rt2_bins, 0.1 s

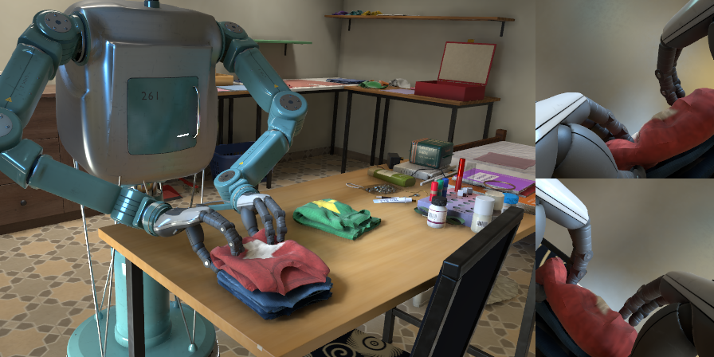R 613 -153 54, 72 24 -65, 65 10 75, 56, tips 15 13 125, 21 83 126, 4 87 125. L 616 -56 54, 72 -24 -65, -65 10 -76, 27, tips 17 -32 122, 21 -71 124, 4 -79 124. Base. Camera 1267 -648 440, -71 64 -28, 66 75 4

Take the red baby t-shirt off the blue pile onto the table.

0 128 128 129 128 128 128 119 128 129 128 128 126 128 128 127 128 128 128 128 128 128 128 216 128 131 129 128 127 128 128 128 128 128 128 128
